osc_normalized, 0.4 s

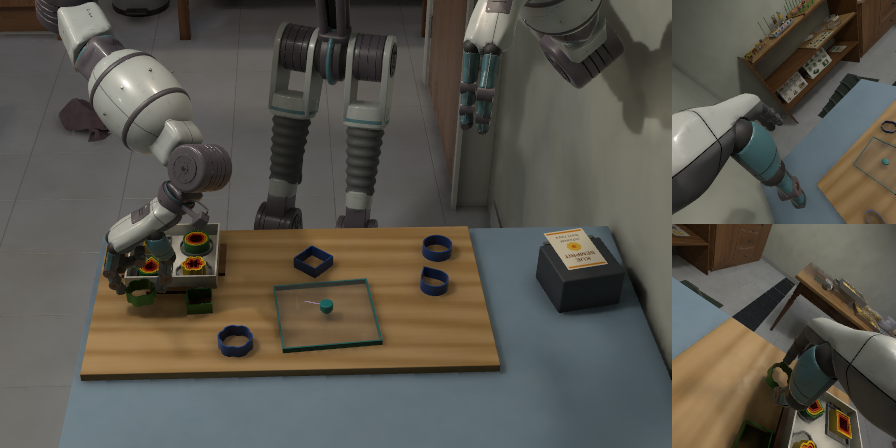R 773 -112 850, 0 0 -100, 36 -93 0, 29, tips 22 24 153, 22 92 155, 9 55 82. L 714 441 1280, 0 0 -100, -100 0 0, 119, tips 21 13 152, 30 -130 154, 6 -130 154. Base. Camera 2160 613 2077, -79 -21 -58, -27 96 1

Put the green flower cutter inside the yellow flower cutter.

[-0.152, 0.068, 0.181, 0.001, -0.007, 0.256, 0.77, 0.000, 0.000, 0.000, 0.000, 0.000, 0.000, 0.000, 0.000, 0.000, 0.000, 0.000, 0.000, 0.000, 0.000, 0.000, -1.00, 0.000, 0.000, 0.000, 0.000, 0.000, 0.000, 0.000, 0.000, 0.000, 0.000, 0.000, 0.000]
